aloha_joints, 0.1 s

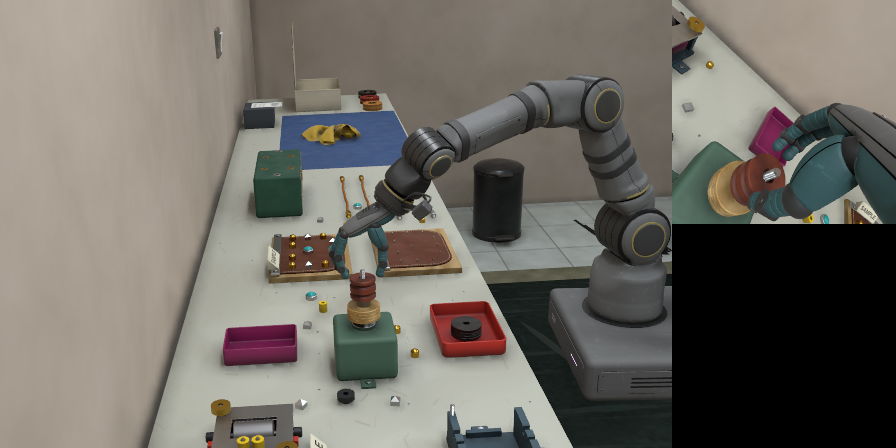R joints -14 17 14 87 -29 47 43, 545 183 176, 0 0 -100, 100 -5 0, 42, tips 13 10 105, 20 64 106, 5 65 106. Torso joints 458. Base. Camera 530 1331 691, 4 -93 -35, -100 -3 -4
[-0.241, 0.295, 0.236, 1.514, -0.507, 0.814, 0.755, 0.52, 0.013, 0.010, 0.105, 0.020, 0.064, 0.106, 0.005, 0.065, 0.106, 0.458, 0.000, 0.000, 0.000]

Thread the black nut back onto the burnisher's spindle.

[-0.303, 0.373, 0.246, 1.359, -0.532, 0.913, 0.782, 0.67, 0.013, 0.004, 0.105, 0.020, 0.072, 0.105, 0.005, 0.072, 0.106, 0.458, 0.000, 0.000, 0.000]
